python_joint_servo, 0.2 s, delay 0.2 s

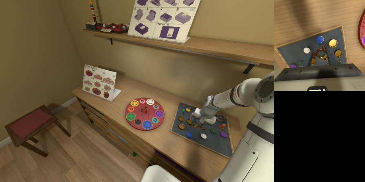R joints -6 24 118 0 38 14, 516 43 133, 1 0 -100, 14 99 0, 48. Torso joints 483. Base. Camera -6 197 743, 63 42 -65, 55 -83 0
arm.servo_j([-0.096, 0.419, 2.055, -0.006, 0.659, 0.240])
arm.gripper.move(0.048)
torso.move(0.483)
base.move(0.000, 0.000, 0.000)

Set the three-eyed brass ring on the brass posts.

arm.servo_j([-0.321, 0.433, 2.006, -0.003, 0.687, 0.569])
arm.gripper.move(0.038)
